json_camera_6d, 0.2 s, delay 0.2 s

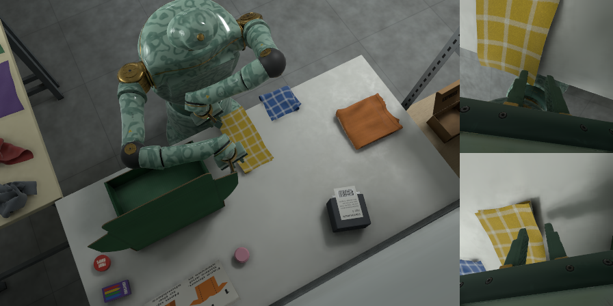R 28 36 1454, 27 27 93, -84 53 9, 28. L -60 -124 1522, 27 25 93, -84 53 10, 28. Base. Camera 2210, -5 -37 -93
{"right": {"position": [0.028, 0.036, 1.454], "rotation": [0.468, 0.804, -0.368, -0.843, 0.531, 0.088], "gripper": 0.028}, "left": {"position": [-0.060, -0.124, 1.522], "rotation": [0.471, 0.808, -0.356, -0.840, 0.533, 0.099], "gripper": 0.028}, "base": [0.000, 0.000, 0.000]}

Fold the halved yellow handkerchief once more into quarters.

{"right": {"position": [0.027, 0.025, 1.418], "rotation": [0.542, 0.757, -0.366, -0.817, 0.577, -0.016], "gripper": 0.028}, "left": {"position": [-0.044, -0.141, 1.492], "rotation": [0.389, 0.849, -0.357, -0.903, 0.428, 0.035], "gripper": 0.028}, "base": [0.000, 0.000, 0.000]}
